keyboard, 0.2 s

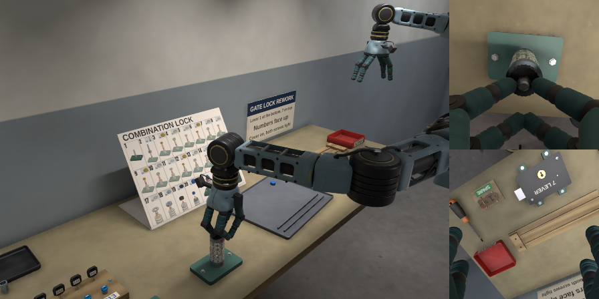R 554 281 1378, 0 100 0, -95 0 -30, 112, tips 19 -66 131, 19 66 131, -19 66 131, -19 -66 131. L 8 544 759, -1 100 0, 65 1 76, 13, tips 19 14 129, 19 -15 129, -19 -5 126, -19 5 126. Base. Camera 660, 1 39 92, 100 -2 0

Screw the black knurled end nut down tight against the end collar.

L> a3 f1 s2 e10 x13
